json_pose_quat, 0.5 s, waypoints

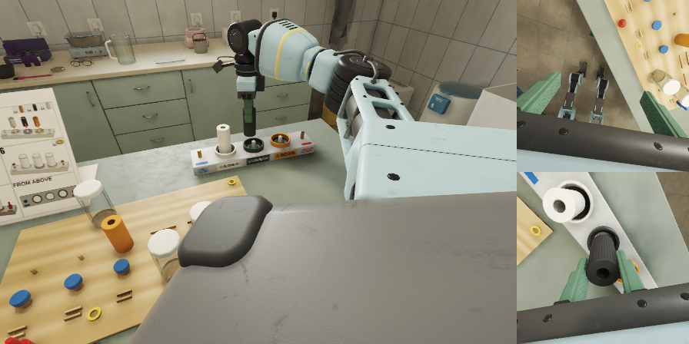R 390 -716 149, -1 0 -100, 28 -96 0, 37. L 431 -34 318, 0 0 -100, 0 -100 0, 110. Base. Head -70 40. Camera 130 -80 501, 26 -72 -64, -94 -34 0
{"right": {"position": [0.390, -0.716, 0.149], "rotation": [0.001, -0.990, -0.143, 0.006], "gripper": 0.037}, "left": {"position": [0.431, -0.034, 0.318], "rotation": [0.000, -1.000, 0.000, 0.000], "gripper": 0.110}, "base": [0.000, 0.000, 0.000], "head": [-1.221, 0.695]}

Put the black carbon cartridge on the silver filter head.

{"right": {"position": [0.385, -0.717, 0.138], "rotation": [0.000, -0.990, -0.143, 0.006], "gripper": 0.029}, "head": [-1.220, 0.696]}
